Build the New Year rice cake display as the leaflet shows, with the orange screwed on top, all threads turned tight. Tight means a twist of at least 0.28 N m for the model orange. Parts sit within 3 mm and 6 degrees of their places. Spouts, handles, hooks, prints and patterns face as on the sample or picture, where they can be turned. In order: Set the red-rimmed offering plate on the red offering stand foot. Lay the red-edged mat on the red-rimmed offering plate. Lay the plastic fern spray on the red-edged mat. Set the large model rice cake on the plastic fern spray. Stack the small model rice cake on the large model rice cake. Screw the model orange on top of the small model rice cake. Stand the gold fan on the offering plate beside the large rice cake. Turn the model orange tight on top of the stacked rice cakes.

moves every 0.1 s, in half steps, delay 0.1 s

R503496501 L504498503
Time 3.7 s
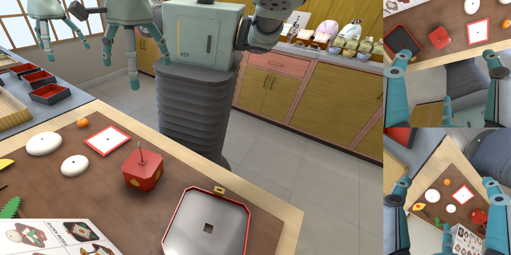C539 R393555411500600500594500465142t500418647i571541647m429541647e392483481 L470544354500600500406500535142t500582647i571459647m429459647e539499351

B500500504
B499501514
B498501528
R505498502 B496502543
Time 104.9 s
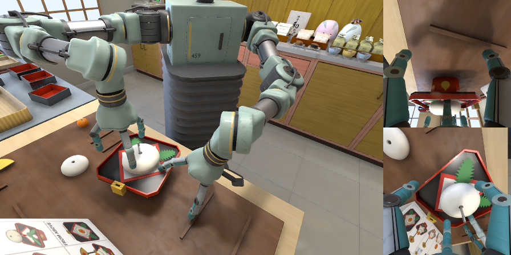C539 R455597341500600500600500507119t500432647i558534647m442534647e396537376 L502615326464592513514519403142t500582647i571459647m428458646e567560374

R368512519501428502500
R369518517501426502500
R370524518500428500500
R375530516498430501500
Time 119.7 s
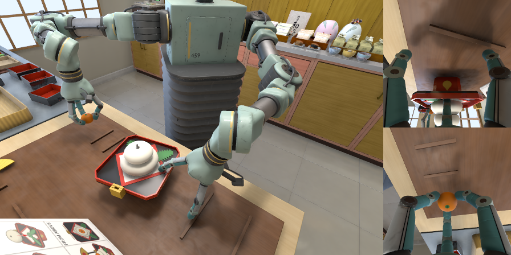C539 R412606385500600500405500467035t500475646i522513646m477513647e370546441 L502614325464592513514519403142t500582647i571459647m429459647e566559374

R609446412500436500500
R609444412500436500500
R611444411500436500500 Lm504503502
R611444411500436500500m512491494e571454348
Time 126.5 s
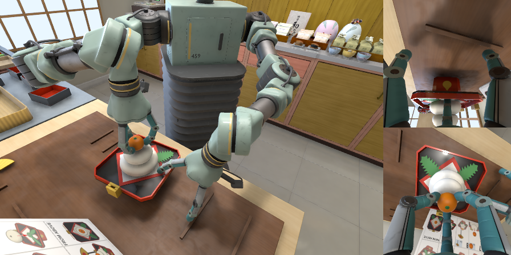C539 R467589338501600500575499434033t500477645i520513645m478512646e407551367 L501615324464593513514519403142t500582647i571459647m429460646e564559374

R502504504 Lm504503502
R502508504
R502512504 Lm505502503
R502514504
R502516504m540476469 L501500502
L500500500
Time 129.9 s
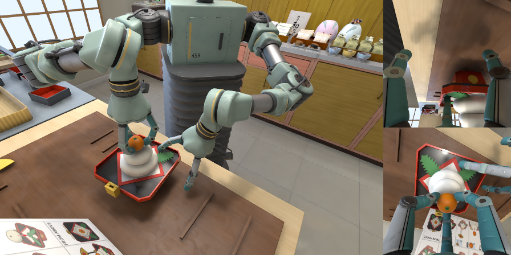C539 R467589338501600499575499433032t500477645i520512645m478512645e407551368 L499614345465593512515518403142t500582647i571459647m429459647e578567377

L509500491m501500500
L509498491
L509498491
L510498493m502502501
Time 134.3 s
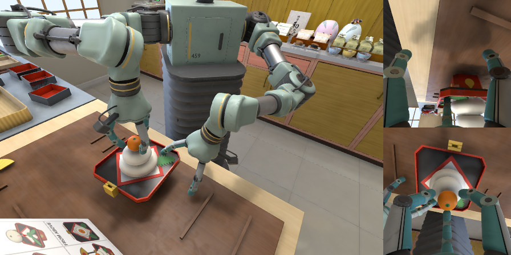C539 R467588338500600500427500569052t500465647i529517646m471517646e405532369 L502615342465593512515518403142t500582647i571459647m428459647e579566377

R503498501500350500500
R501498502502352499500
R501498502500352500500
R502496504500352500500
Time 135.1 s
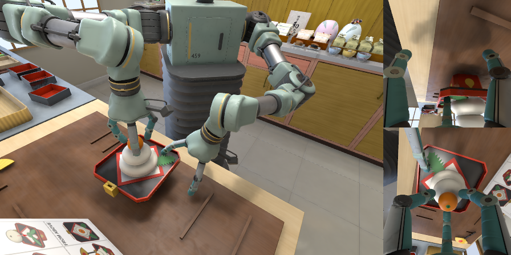C539 R467588338500600500438500421052t500465647i529517646m471517646e405525370 L502615342465593512515518403142t500582647i571459647m429459647e579566377

R501498502500380500500
R503496501500418500500
R503496501500454500500
hold
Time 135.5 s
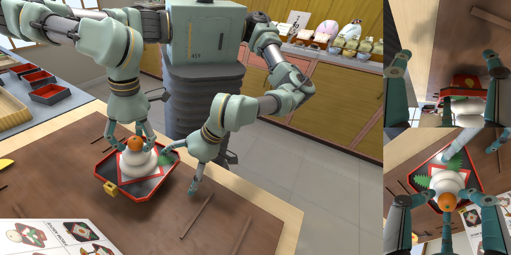C539 R467588338500600500503500400052t500465647i529517646m471517646e405523371 L502615342465593512515518403142t500582647i571459647m429459647e579566377

R502498504
hold
hold
hold
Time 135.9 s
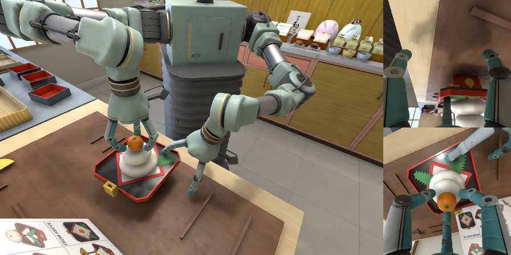C539 R467588338500600500511500401052t500465647i529517646m471517646e405523370 L502615342465593512515518403142t500582647i571459647m429459647e579566377

hold
Rt500503500i498499500m501500501
R499496503t500505500i496497500m504498500
R499498503t500505500m504498500
R499498503500504500500t500505500i496497500m504498500
R501500502500530500500t500505500i496498500m504498500 Lm504502502
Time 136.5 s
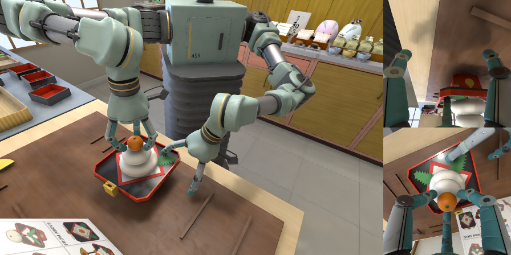C539 R467588338500600500510500401045t500470647i526515646m473515646e405523371 L502615342465593512515518403142t500582647i571459647m429459647e579566377

R501500502500562500500t500505500i496498500m504498500
R501498502500598500500t500505500i496498500m504498500
R501498502500624500500t500500499i498499500m499500500
R501498502498640501500t500513494i484491492m516490492
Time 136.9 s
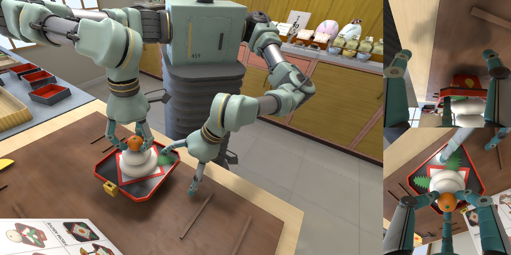C539 R467588338500600501484501401038t500474647i523513647m477515647e405524370 L502615342465593512515518403142t500582647i571459647m429459647e579566377

R502498504501646502500t500526486i469483480m531481480
R502496504500648500500t500531483i464480474m535478474
R502496504500650500500i465481475m534478475 Lm505502502
R502494504498650501500t500529485i465481476m533478476
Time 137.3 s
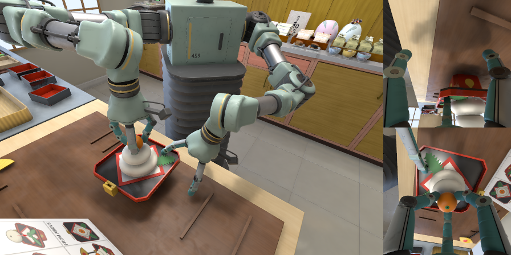C539 R467589338500600501419500441033t500476646i522512646m479514646e405527370 L502615342465593512515518403142t500582647i571459647m429459647e579566377

R502494504498650501500t500530483i464480474m535477474
R502494504500648500500t500531482i462480472m536476472
R502496504500648500500
R502496504500648500500 Lm505503502
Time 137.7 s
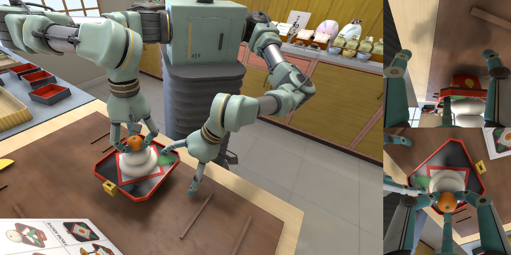C539 R467589338500600500402500521033t500476646i521512645m479514646e404531370 L502615342465593512515518403142t500582647i571459647m429459647e579566377

R502496504501650502500
R502494504500650500500
R503494503500650500500t500532480i461479469m538474469
R503494503498650501500
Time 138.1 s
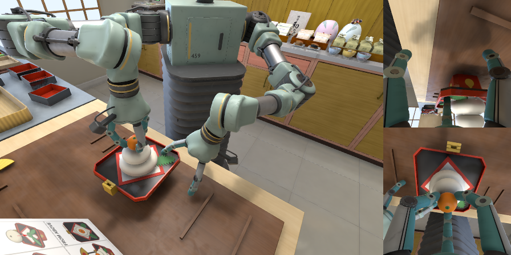C539 R467589338500600501449499586033t500477645i521512645m479514645e404535369 L502615342465593512515518403142t500582647i571459647m429459647e579566377

R503496503501648502500
R503494503500648500500
R503494503500648500500 Lm504502502
R503496501500650500500
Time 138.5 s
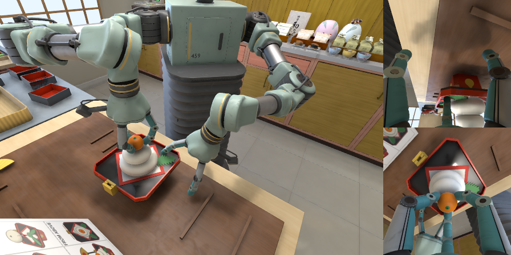C539 R467589338500600501529499596033t500477645i521512645m479514645e405539369 L502615342465593512515518403142t500582647i571459647m430459647e579566377

R503496503500650500500
R503496503500650500500
R502496504500648500500 Lm503503501
R501496502500648500500
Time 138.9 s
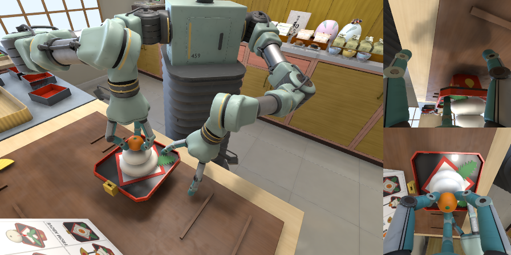C539 R467589338500600500590500543033t500477645i521512645m479514645e405543368 L502615342465593512515518403142t500582647i571459647m429459647e579566377

R503496501500646500500
R503494503500634500500
R503494503500612500500
R503494501500574500500
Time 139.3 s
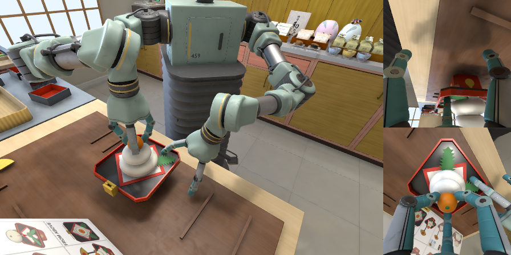C539 R467589338500600500593500464033t500477645i521512645m479514645e406548368 L502615342465593512515518403142t500582647i571459647m429459646e579566377

R503494501500540500500 Lm504502502
Rt500532481m537473469
hold
hold
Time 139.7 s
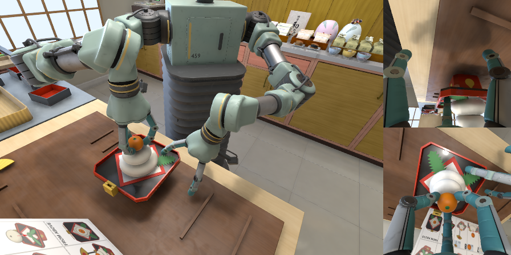C539 R467589338500600500577500436033t500477645i521512645m478514645e407550367 L502615342465593512515518403142t500582647i571459647m429459646e579566377

hold
R501500502 L503488492500500500500
R501504502 L508478479
R501510502 L515476447
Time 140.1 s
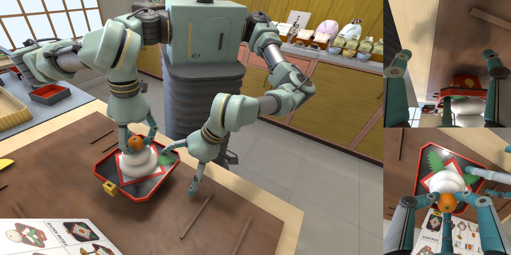C539 R467589338500600500577500436033t500476645i520512645m478513645e407550367 L502614341465593512515519403142t500582647i571459647m430459647e579566377

R501514502 L519484423m501501500
L519504427m498499499
R501514502 L512516450m497498499
L508518483
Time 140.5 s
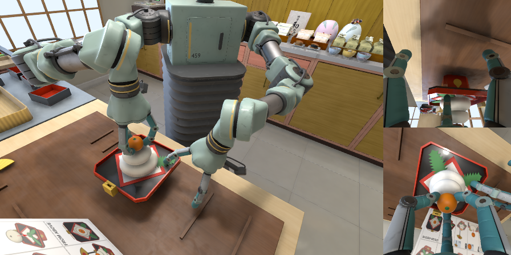C539 R467589338500600500577500436033t500477645i520512645m478513645e407551368 L505613330465593513515519403142t500582647i571459647m431460647e574560375

L503510503
L504506514m500501500
L504504518m501502500
Ri463478471m538475469 L503502521
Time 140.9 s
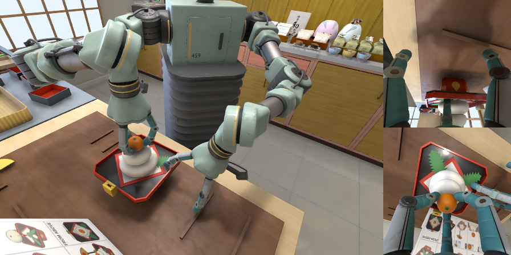C539 R467589338500600500577500436033t500476645i520512645m477513645e407551368 L505614330464593512515519403142t500582647i571459647m427458646e573561375

L502502519m503501501
Lm504501502
L501500506
L499500494m505501502
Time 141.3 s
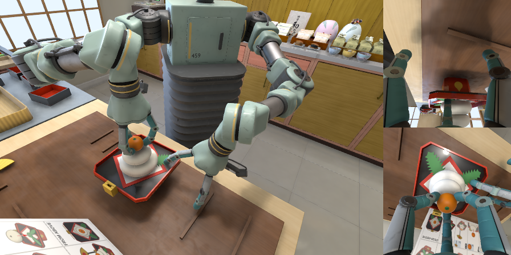C539 R467589338500600500577500436033t500476645i520512645m477513645e407551368 L505615332464593512515519403142t500582647i571459647m426459645e575562375

L499500483m506501503
L496502478
L495502476m506503503
L493502479m505505503
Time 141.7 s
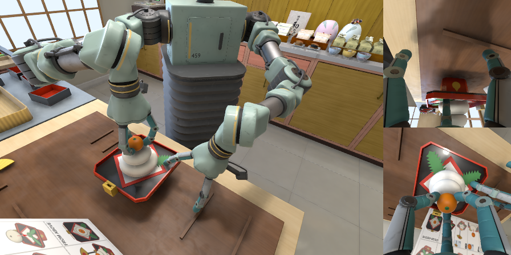C539 R467589338500600500577500436033t500476645i520512645m477513645e407551367 L505614329464593513515519403142t500582647i571459647m428456646e573561375

L492502484499500498500m505506503
L491502486m505507503
L493502490m504508503
L493502490
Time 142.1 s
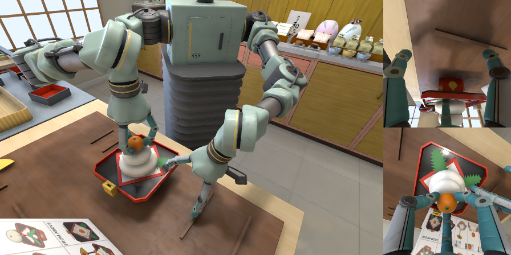C539 R467589338500600500577500436033t500476645i520512645m477513645e407551367 L504614327464592513514519403142t500582647i571459647m430455646e569560374

L494504492m503509502
L495504494m502509502
L496504495m501509502
L498504496m501510502
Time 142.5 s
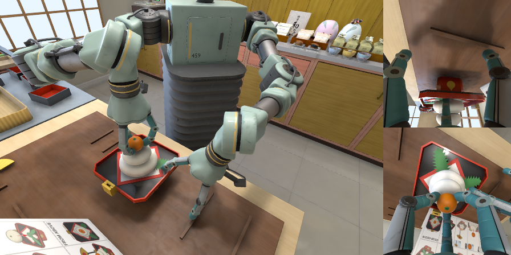C539 R467589338500600500577500436033t500476645i520512645m477513645e407551367 L503614325463592513513519403142t500582647i571459647m431456647e566559374

Lm501510502
hold
Lm502510502
Ri464477471m539476469
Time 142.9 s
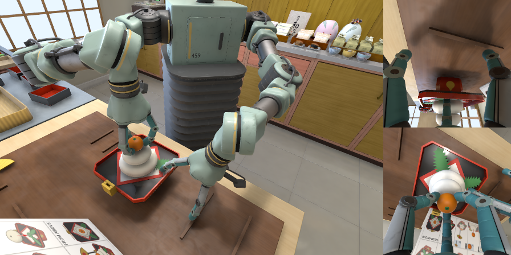C539 R467589338500600500577500436033t500476645i520512645m477513645e407551367 L503614325463592513513519403142t500582647i571459647m429459646e565559374

hold
hold
R502516504 Lm503504502
R502520504 L504502505
R502524504 L509502509m504503502
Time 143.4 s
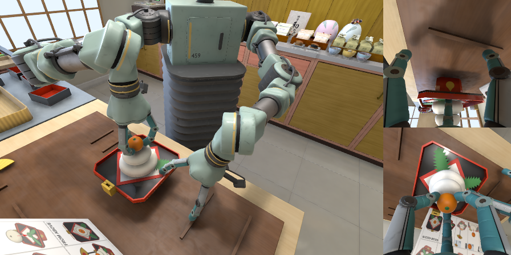C539 R467589337500600500577500436033t500476645i520512645m478513645e407551367 L503615325464592513514519403142t500582647i571459647m428463647e565559374

R500528504t500533481i463478471m539477470 L510502513m504502502
L512502516
L511502519
L510502522
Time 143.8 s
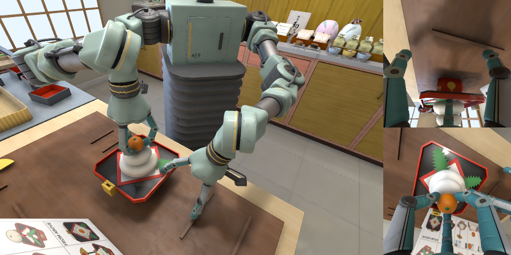C539 R467589338500600499577499436032t500477645i520513645m478513645e407551368 L504615326464592512515519403142t500582647i571459647m426464646e568560374

L508502523m506500502
L506502522m506499502
L503500521
L501500517m507498502
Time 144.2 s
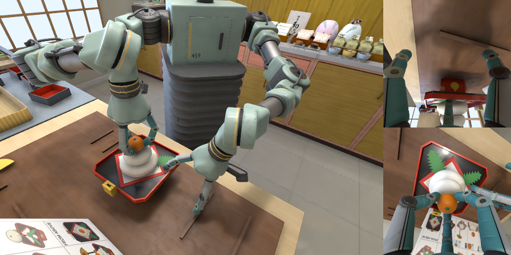C539 R467589338501600499577499436032t500477645i520512645m478514645e407551368 L505615329464593512515519403142t500582647i571459647m427463647e572561375

L502500514m507498502
Lm507497502
Lm507497502
hold
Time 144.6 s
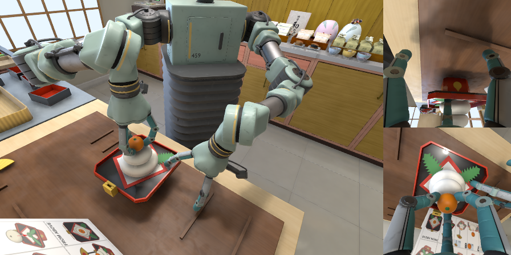C539 R467589338501600499577499436032t500477645i520512645m478514645e407551368 L505615331464593512515519403142t500582647i571459647m429460647e574562375

Lm505499501
Lm505500501
Lm504501501
hold
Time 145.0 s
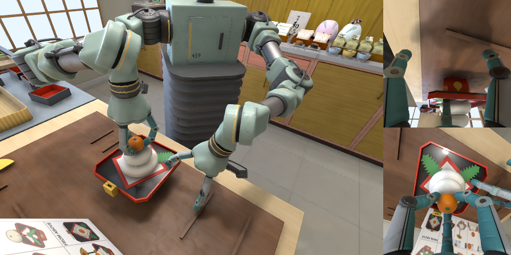C539 R467589338501600499577499436032t500477645i520512645m478514645e407551368 L505615331464593512515519403142t500582647i571459647m430458647e574562375

L500502500
L498502496m503502501
L497502493
L495500489
L494500487m503504502
